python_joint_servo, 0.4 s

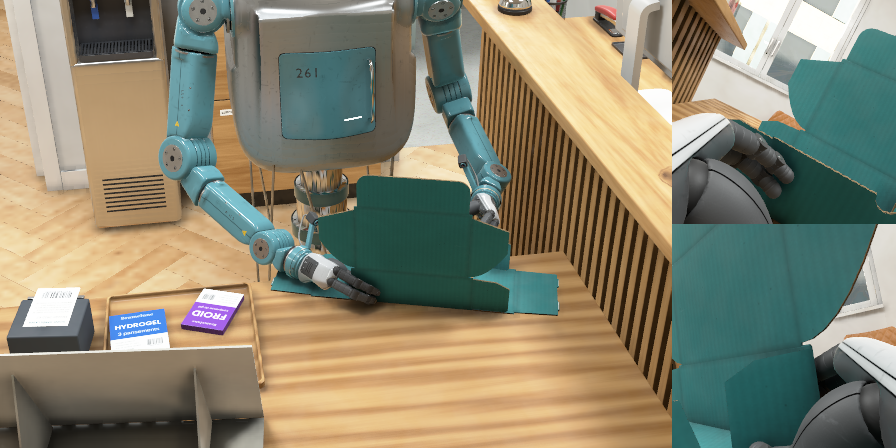R joints 19 15 -43 74 -1 11 75, 503 14 816, 27 87 -41, 91 -9 40, 30, tips 20 29 123, 21 76 126, 4 73 126. L joints -22 12 7 100 124 -33 -44, 383 210 839, 45 -85 -25, -89 -40 -23, 54, tips 15 -12 125, 21 -82 125, 4 -79 125. Torso joints 330. Base. Camera 2038 -297 1913, -84 14 -52, 17 99 -1
right.servo_j([0.326, 0.256, -0.751, 1.294, -0.012, 0.191, 1.315])
right.gripper.move(0.030)
right.move_thumb(0.020, 0.029, 0.123)
right.move_index(0.021, 0.076, 0.126)
right.move_middle(0.004, 0.073, 0.126)
left.servo_j([-0.380, 0.218, 0.126, 1.745, 2.171, -0.577, -0.777])
left.gripper.move(0.054)
left.move_thumb(0.015, -0.012, 0.125)
left.move_index(0.021, -0.082, 0.125)
left.move_middle(0.004, -0.079, 0.125)
torso.move(0.330)
base.move(0.000, 0.000, 0.000)

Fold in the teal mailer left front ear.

right.servo_j([0.325, 0.255, -0.752, 1.286, -0.016, 0.193, 1.310])
right.gripper.move(0.035)
right.move_thumb(0.015, 0.024, 0.125)
right.move_index(0.021, 0.074, 0.126)
right.move_middle(0.004, 0.073, 0.125)
left.servo_j([-0.400, 0.196, 0.168, 1.763, 2.174, -0.538, -0.771])
left.gripper.move(0.061)
left.move_thumb(0.015, -0.010, 0.124)
left.move_index(0.021, -0.085, 0.125)
left.move_middle(0.004, -0.086, 0.125)
